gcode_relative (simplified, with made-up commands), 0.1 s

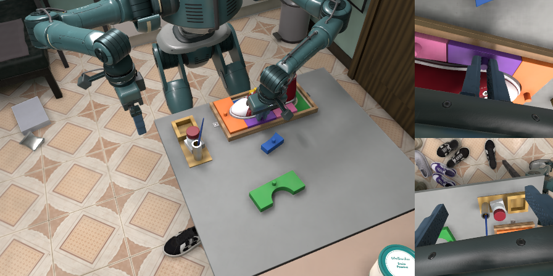R 449 -351 981, 0 0 -100, -100 -7 0, 110. L 427 37 778, -25 1 -97, 0 -100 -1, 11. Base. Camera 1120 -373 1647, -60 19 -77, 37 93 -6

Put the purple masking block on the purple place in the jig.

T2 G91 G1 X-0.2 Y0.0 Z-0.5 A-0.1 B-0.2 C0.0 S29.6
